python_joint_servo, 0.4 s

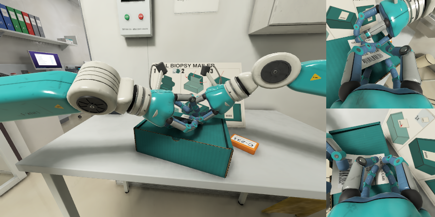R joints 53 42 -51 103 -116 48 -43, 525 -53 904, 39 66 -64, 39 -75 -54, 16, tips 0 -15 124, 14 0 123, 0 15 123, -16 0 123. L joints 52 39 -63 118 -152 36 13, 445 -33 928, 45 -80 -40, -18 -52 84, 34, tips 0 24 123, 23 0 123, 0 -24 123, -24 0 123. Torso joints 418. Base. Head 6 21. Camera 169 9 1050, 93 9 -35, 10 -100 0
right.servo_j([0.917, 0.733, -0.895, 1.798, -2.031, 0.845, -0.744])
right.gripper.move(0.016)
right.move_thumb(0.000, -0.015, 0.124)
right.move_index(0.014, 0.000, 0.123)
right.move_middle(0.000, 0.015, 0.123)
right.move_ring(-0.016, 0.000, 0.123)
left.servo_j([0.911, 0.679, -1.103, 2.053, -2.647, 0.635, 0.228])
left.gripper.move(0.034)
left.move_thumb(0.000, 0.024, 0.123)
left.move_index(0.023, 0.000, 0.123)
left.move_middle(0.000, -0.024, 0.123)
left.move_ring(-0.024, 0.000, 0.123)
torso.move(0.418)
base.move(0.000, 0.000, 0.000)
head.move(0.097, 0.358)

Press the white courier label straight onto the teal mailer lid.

right.servo_j([0.915, 0.733, -0.897, 1.794, -2.030, 0.845, -0.747])
right.gripper.move(0.019)
right.move_thumb(0.000, -0.015, 0.123)
right.move_middle(0.000, 0.018, 0.125)
right.move_ring(-0.019, 0.000, 0.125)
left.servo_j([0.864, 0.692, -1.086, 2.130, -2.685, 0.682, 0.241])
